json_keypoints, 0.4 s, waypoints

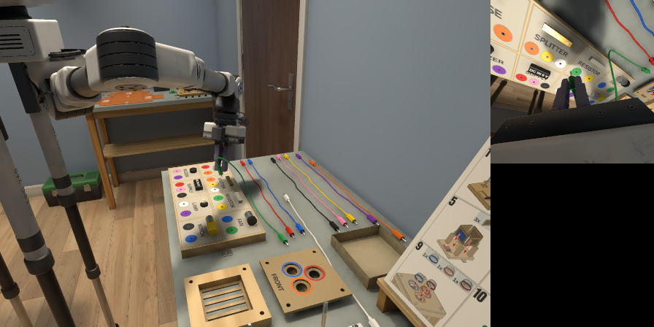R 603 -89 906, -21 -22 -95, 74 -67 0, 12. Base. Camera 455 -869 1285, 25 87 -43, 96 -28 -3
{"arm": {"points": [627.6, -62.8, 1020.4, 591.0, -78.6, 906.0, 614.8, -100.2, 905.9]}, "base": [0.0, 0.0, 0.000]}

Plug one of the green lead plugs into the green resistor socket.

{"arm": {"points": [644.6, -77.5, 992.3, 587.3, -106.2, 890.4, 599.2, -122.3, 890.2]}}
